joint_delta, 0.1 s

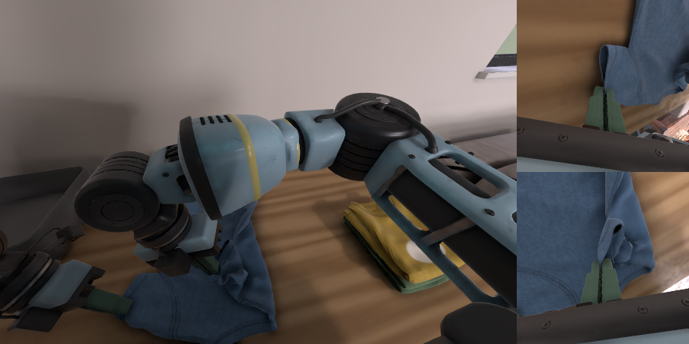R joints 137 1 -94 97 106 -100 108, 405 24 829, -7 -27 -96, -22 -93 28, 2. L joints 118 66 -85 128 108 -68 42, 397 188 789, -13 -50 -86, -22 -83 51, 3. Torso joints 254. Base. Head -16 38. Camera 242 -23 1166, 76 -21 -62, -27 -96 0

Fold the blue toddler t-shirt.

R492476473474501513528501 L500500500500501500500499 B500500500
